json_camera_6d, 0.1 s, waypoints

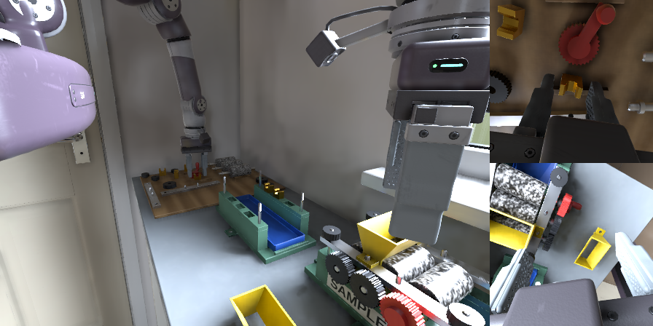R 146 31 222, 0 96 29, -44 26 -86, 94. L -161 31 824, -1 96 28, 95 -8 31, 38. Base. Camera 304, 0 -96 -28
{"right": {"position": [0.146, 0.031, 0.222], "rotation": [0.897, 0.128, -0.424, -0.443, 0.258, -0.859], "gripper": 0.094}, "left": {"position": [-0.161, 0.031, 0.824], "rotation": [-0.320, -0.266, 0.909, 0.947, -0.083, 0.309], "gripper": 0.038}, "base": [0.000, 0.000, 0.000]}

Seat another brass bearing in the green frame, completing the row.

{"right": {"position": [0.146, 0.031, 0.222], "rotation": [0.899, 0.129, -0.419, -0.438, 0.256, -0.862], "gripper": 0.094}, "left": {"position": [-0.161, 0.039, 0.827], "rotation": [-0.320, -0.268, 0.909, 0.947, -0.086, 0.309], "gripper": 0.038}, "base": [0.000, 0.000, 0.000]}
